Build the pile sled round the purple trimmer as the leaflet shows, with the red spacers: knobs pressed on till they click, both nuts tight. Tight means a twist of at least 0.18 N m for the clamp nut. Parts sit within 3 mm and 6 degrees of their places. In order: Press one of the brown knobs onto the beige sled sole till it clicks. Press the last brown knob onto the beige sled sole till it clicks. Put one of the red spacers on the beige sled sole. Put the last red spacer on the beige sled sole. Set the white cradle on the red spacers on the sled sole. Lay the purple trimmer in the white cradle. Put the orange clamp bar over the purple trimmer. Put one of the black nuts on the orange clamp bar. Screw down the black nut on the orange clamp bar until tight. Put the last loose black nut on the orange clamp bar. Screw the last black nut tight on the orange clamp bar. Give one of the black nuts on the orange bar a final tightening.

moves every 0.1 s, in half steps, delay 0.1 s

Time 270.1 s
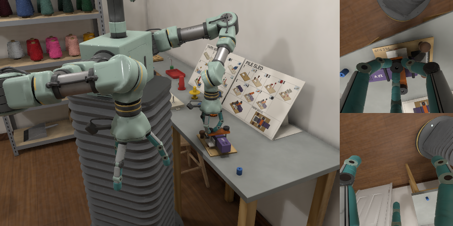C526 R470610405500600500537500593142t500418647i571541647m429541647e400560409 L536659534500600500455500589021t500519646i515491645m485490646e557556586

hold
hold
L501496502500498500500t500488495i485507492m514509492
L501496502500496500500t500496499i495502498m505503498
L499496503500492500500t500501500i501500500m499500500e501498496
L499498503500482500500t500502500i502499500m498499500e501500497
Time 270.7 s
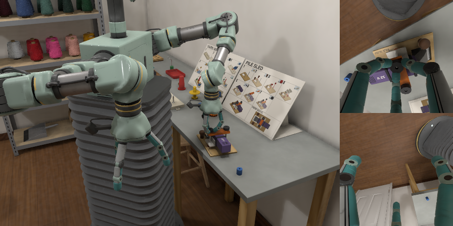C526 R470610405500600500537500593142t500418647i571541647m429541647e400560409 L536659534500600500457500590022t500520647i516491646m484490646e557556585

L499498503500442500500t500503500i502498500m497498500
L499500503500398500500t500504500i503498500m497498500
L499498504500362500500
L497498505500344500500i503498500m497499500
L499498503500340500500i503499500m497499500
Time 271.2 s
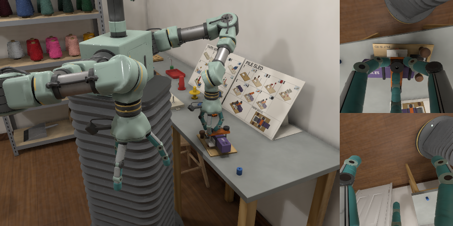C526 R470610405500600500537500593142t500418647i571541647m429541647e400560408 L536659534500600500417500556032t500525647i520488646m480488646e559560588

L497498503500338500500t500501500
L499498503499336498500i502499501
L499498503499336498500
L497498503499336498500
L499498503500336500500
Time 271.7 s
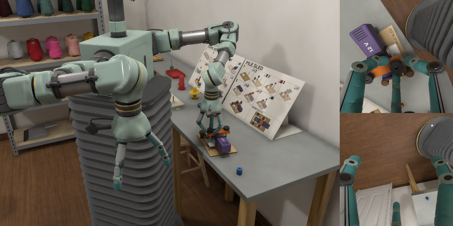C526 R470610405500600500537500593142t500418647i571541647m429541647e400560408 L536659534500600500412500452036t500526647i523487647m478487646e560570593

L499498504500336500500
L499498503500338500500
L499498503500338500500
L499498503499338498500
L499498503499336498500
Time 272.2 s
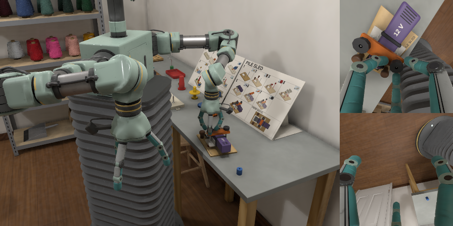C526 R470610405500600500537500593142t500418647i571541647m429541647e400560408 L536659534500600500503500400037t500526647i523487647m478487646e560580597

L499498504499336498500
L497498503500336500500e495550512
L497498503500338500500
L499498503500338500500
L499498503500338500500t500495500i496502500m503502501
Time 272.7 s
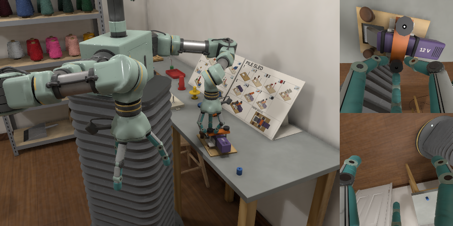C526 R470610405500600500537500593142t500418647i571541647m429541647e400560408 L536659534500600500591500457037t500526647i523487647m478487646e559590600

L499498503500336500500i495503500
L499498503500336500500t500495500i495503500m504502500
L499498503500336500500t500495500i495503500m505503500
L499500504500344500500t500497499i497502498m504502498
L499500503499382498500t500492496i490506495m510506495
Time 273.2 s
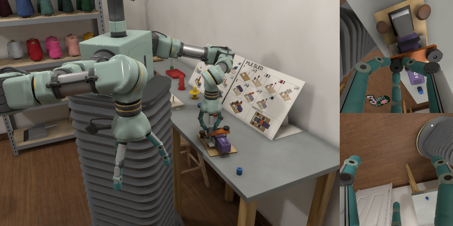C526 R470610405500600500537500593142t500418647i571541647m429541647e400560408 L536659535499600500579500562025t500520647i518490647m482489647e557601602

L499498503499436498500t500487493i482510490m517511490
L499498503499518498500t500487493m517512490
L499496503500588500500t500490496i486507493m513510493
L499496503500636500500
L499496503500658500500
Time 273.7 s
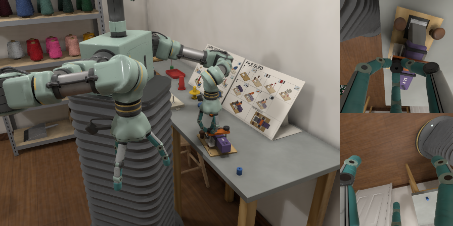C526 R470610405500600500537500593142t500418647i571541647m429541647e400560408 L536659534500600500570500572021t500519646i515490646m484490646e557601602

L501498502500664500500t500488495i487509493m515509492
L501498502500666500500t500486493i485510491m517510490
L501498502500666500500t500485493i483512490m519511489
L499496503500666500500t500484492i482512489m520512488
L499496503500664500500
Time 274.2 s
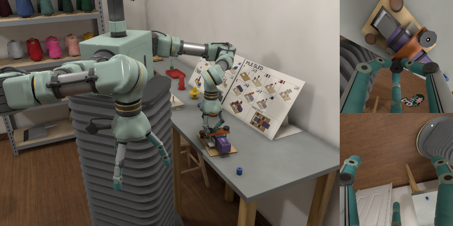C526 R470610405500600500537500593142t500418647i571541647m429541647e400560408 L536659535500600500595500470021t500518646i515490646m484490646e559589600

L499496503500666500500
L499498503500666500500
L499498503500666500500
L497496503500666500500
L497496503500664500500
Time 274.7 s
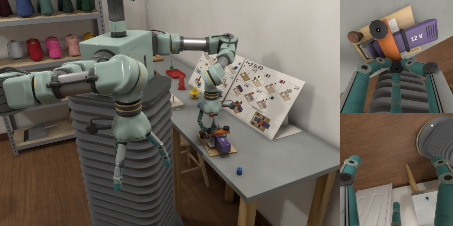C526 R470610405500600500537500593142t500418647i571541647m429541647e400560408 L536659535500600500515500401021t500518646i515490646m484490646e560578597

L497498503500666500500
L499498503500666500500
L499498503500666500500
L499496503500666500500i483513489m519513488
L499496503500666500500
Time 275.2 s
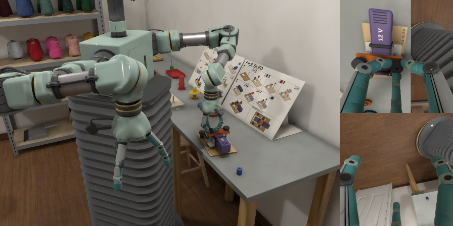C526 R470610405500600500537500593142t500418647i571541647m429541647e400560408 L536659534500600500418500443020t500518646i515491646m484490646e560569593

L499498503500666500500
L499498503500664500500
L499498504500664500500
L499498504500666500500e487450466
L499498504500658500500
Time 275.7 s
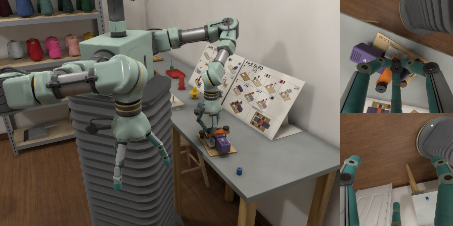C526 R470610405500600500537500593142t500418647i571541647m429541647e400560408 L536659534500600500412500548021t500519646i515491646m484490646e558560588

L499498504500616500500
L499496504500568500500
hold
Lt500489495i489510494m513509493
hold
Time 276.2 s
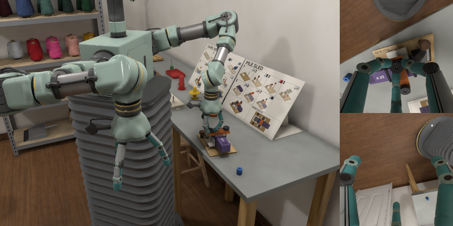C526 R470610405500600500537500593142t500418647i571541647m429541647e400560409 L536659535500600500458500591021t500519646i515491646m484490646e557555585

hold
L499498503500498500500t500494498i494505497m506505497
L499498503500496500500t500499500i499500500m500501500
L499498503500492500500t500501500i501499500m499499500
L499498503499482498500t500502500i502498500m498499500
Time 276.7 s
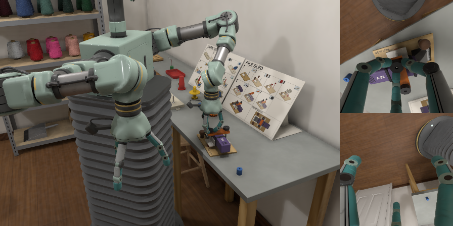C526 R470610405500600500537500593142t500418647i571541647m429541647e400560408 L536659535500600500456500590024t500520647i517490647m483489646e557555585

L499498503499446498500t500504499i503498499m497499499
L499498503500404500500t500505500i505497500m495498500
L499498503500370500500
L499498503500354500500
L499498503500348500500
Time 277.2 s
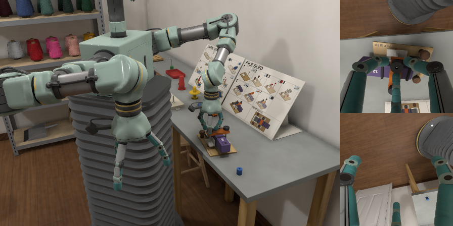C526 R470610405500600500537500593142t500418647i571541647m429541647e400560409 L536659535500600500413500550035t500525646i522487646m478487646e558560588

L499498503500346500500t500501500
L499498503500346500500
L499498503500346500500
L499498503500346500500
L499498503499346498500
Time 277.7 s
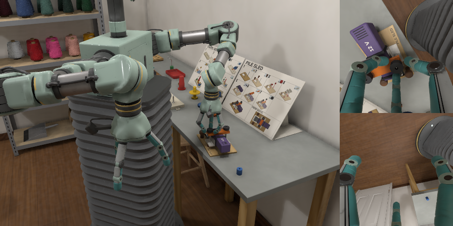C526 R470610405500600500537500593142t500418647i571541647m429541647e400560408 L536659535500600500413500451036t500526646i522487646m478487646e560569593

L499498503499346498500
L499498503499346498500
L499498503500346500500
L499498503500346500500
L499498503500348500500
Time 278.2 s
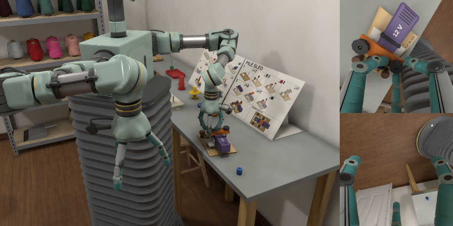C526 R470610405500600500537500593142t500418647i571541647m429541647e400560408 L536659535500600500498500400036t500526646i522487646m478487646e560578597

L499498503500348500500
L499498503500348500500
L499498503500346500500
L499498503499346498500
L499500503499346498500t500496500i497502500m503502500
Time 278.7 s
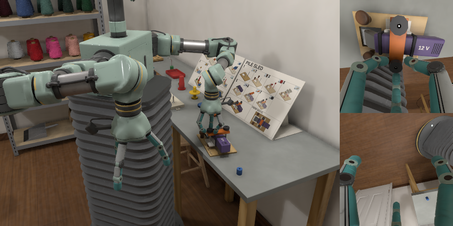C526 R470610405500600500537500593142t500418647i571541647m429541647e400560408 L536659535499600500585501447036t500526646i522487646m478487646e560588600

L499500503499346498500t500495500i496502500e492550507
L499498503500346500500i496502500
L499498503500346500500t500495500i496502500m503502500
L499498503500354500500t500495500i496502500m503502500
L499498503500390500500i501500500m503502500
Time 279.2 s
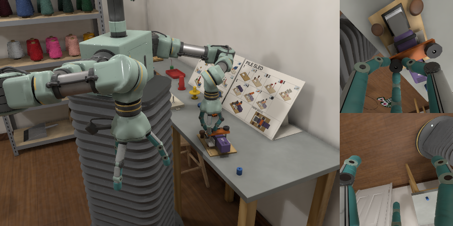C526 R470610405500600500537500593142t500418647i571541647m429541647e400560408 L536659535500600500589500546025t500520647i518489647m482490646e558598601

L499498503500440500500t500499500i498501499m501500500
L499498503500518500500t500493496i490505495m508504496
L496498501500584500500t500487494i482510491m515508492
L498498501500632500500t500489494i485508492m512507493
L498496501500652500500t500489495i486509493m513506494
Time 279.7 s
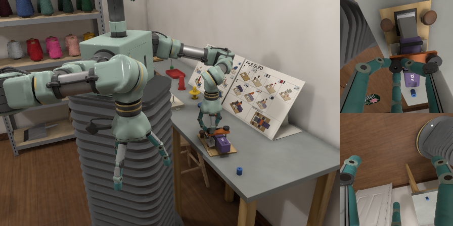C526 R470610405500600500537500593142t500418647i571541647m429541647e400560408 L536659535500600500592500539021t500518646i516490646m484492645e558598601

L499496503500658500500t500488494i485510492m514506493
L499496503498660501500t500487494i484511491m516507492
L499496503498660501500t500485493i482513489m519508490
L499496503500660500500t500484492i481513488m520508489
L499496503500660500500t500485492i481514488
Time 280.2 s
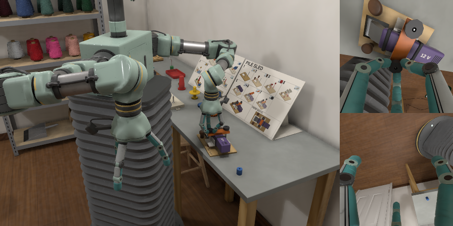C526 R470610405500600500537500593142t500418647i571541647m429541647e400560408 L536659534500600500578500438020t500517646i516489646m484492645e560587599

L499496503500660500500
L499496503500660500500
L499496503500660500500
L499496504500660500500
L501496504500660500500
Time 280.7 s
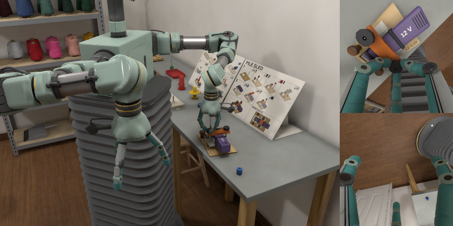C526 R470610405500600500537500593142t500418647i571541647m429541647e400560408 L536659535500600501482501402020t500517646i516490646m484492645e560577596

L501496502498660501500e497444478
L501496502498660501500m520507490
L501496502500660500500
L499496503500660500500
L499496503500660500500
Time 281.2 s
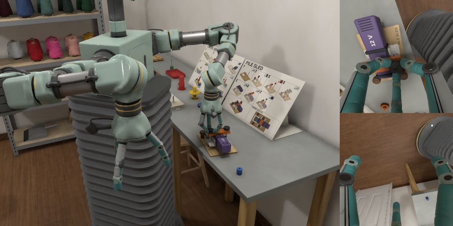C526 R470610405500600500537500593142t500418647i571541647m429541647e400560408 L536659535500600500405500469020t500517646i516490646m484491645e560566591

L499496503500658500500
L499498503500660500500
L499496503500652500500
L499496503500612500500
L499496503500564500500
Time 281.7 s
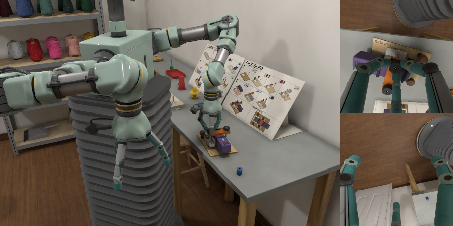C526 R470610405500600500537500593142t500418647i571541647m429541647e400560408 L536660535500600500424500565020t500517646i516490646m484491645e558558587

L497496503500526500500t500490495i487511492m514503493
hold
hold
Lt500488495i484513491m517504492
Lt500494498i492507496m509502497
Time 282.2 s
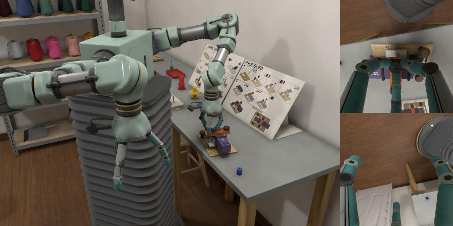C526 R470610405500600500537500593142t500418647i571541647m429541647e400560408 L536659535500600500432500573021t500517646i517490646m484491645e558558586

L498496501500496500500t500501500i499500500m500501500
L498498501500494500500t500502500i501499500m498500500
L498498501500490500500t500503500i502499500m498499500
L499498503500466500500t500503499i503498499m497498499
L499498503500424500500t500505500i504498500m496497500
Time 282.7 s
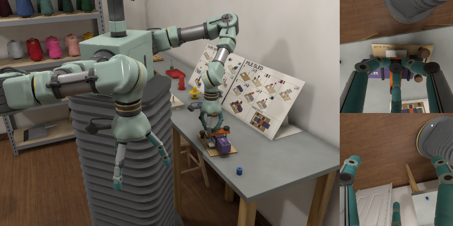C526 R470610405500600500537500593142t500418647i571541647m429541647e400560408 L536659534500600500428500570027t500521646i519488646m481490646e558558586

L499498504500384500500t500505500m496497500
L499498503500358500500m497498501
L499498504500348500500
L499498503500344500500i501500500
L499498503500344500500
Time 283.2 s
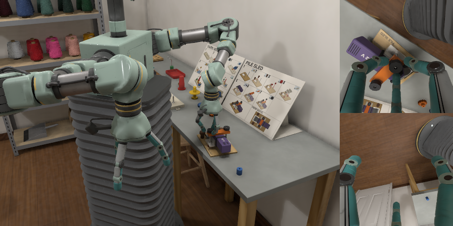C526 R470610405500600500537500593142t500418647i571541647m429541647e400560408 L536659535500600500401500489036t500526646i522487646m477487646e560565591

L499498503500344500500
L499498503499344498500
L501498502499344498500e503542516
L498498501499344498500
L498498501500344500500
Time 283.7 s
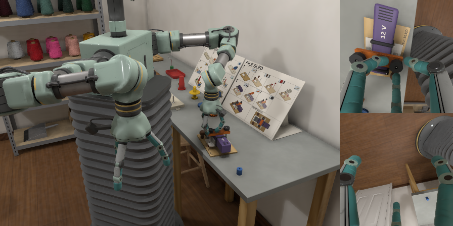C526 R470610405500600500537500593142t500418647i571541647m429541647e400560408 L536659534500600500460500408036t500526646i522487646m477487646e560574595

L498500501500344500500
L499500503500344500500
L501498502500346500500
L501498502499346498500
L501498502499344498500
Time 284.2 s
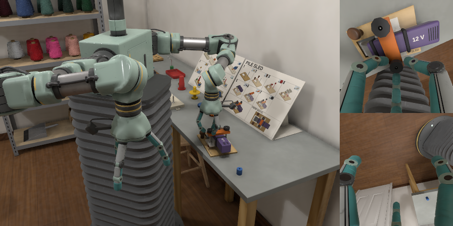C526 R470610405500600500537500593142t500418647i571541647m429541647e400560408 L536659534500600500560501420036t500526646i522487646m477487646e560584598

L499498503500344500500
L499498503500344500500
L499498503500344500500
L499498503500344500500
L499498503500344500500
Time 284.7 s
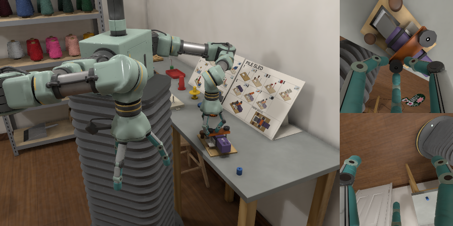C526 R470610405500600500537500593142t500418647i571541647m429541647e400560408 L536659534500600500599500512036t500526646i522487646m477487646e558595601

L499498503500344500500
L499498503500346500500e489550499
L499498503500368500500
L498498501500410500500
L499498503500452500500
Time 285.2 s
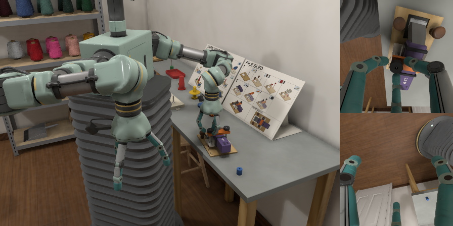C526 R470611405500600500537500593142t500418647i571541647m429541647e400561408 L536659534500600500548500588036t500526646i522487646m477487646e556604602

hold
L499498503
hold
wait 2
Lt500497500i497502500m503502500
Lt500493500i494504500m506504500
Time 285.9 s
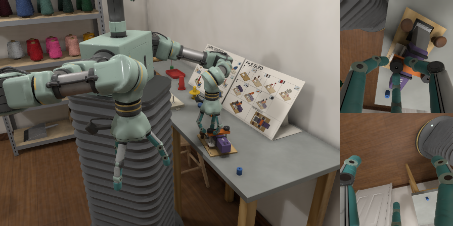C526 R470610405500600500537500593142t500418647i571541647m429541647e400560408 L536659534499600500540500592035t500525646i522487646m478487646e556605601

Lt500495498i493504497m507504497
Lt500499500i498501500m502501500
Lm503502501
Lt500498500i496502499m503501500
Lt500489496i485509493m514508493
Lt500482491i476514485m522513485
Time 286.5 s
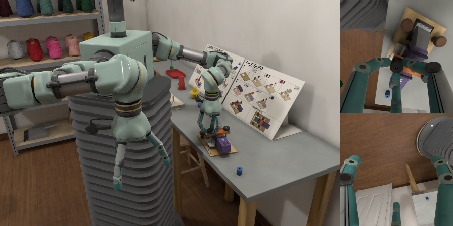C526 R470610405500600500537500593142t500418647i571541647m429541647e400560408 L536659534499600500540500591022t500520645i516490646m484491646e556605601

Lt500486494i482511490m517510490
L499502503
L499506503
L499510503
L499514503500506500500t500486493i483512489m517510489
L499514503500540500500t500484492i480513487m520511488
L499514503500578500500t500482491i478514486m522513486
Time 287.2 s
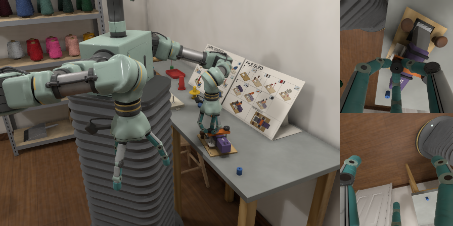C526 R470610405500600500537500593142t500418647i571541647m429541647e400560408 L536660534500600500544500590020t500519645i515490645m485492645e556605601

L499512504500608500500t500481490i478515485m522513486
L499512504500624500500
L501510504500628500500
L501510504500624500500
L501510504500592500500
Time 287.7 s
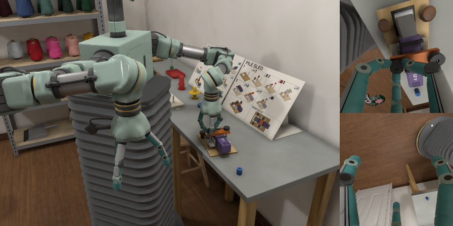C526 R470610405500600500537500593142t500418647i571541647m429541647e400560408 L536660534500600500594500534020t500519645i515490645m486491644e558597601

hold
hold
Li479517485
hold
hold
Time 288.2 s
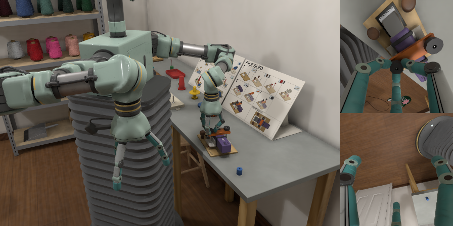C526 R470610405500600500537500593142t500418647i571541647m429541647e400560408 L536660534500600500599500511020t500519645i514489645m485491644e559595601

L499510503500534500500
L499510504500566500500
L499510504502596499500t500481490i479518485
L501510504502606499500
L501510504503608501500
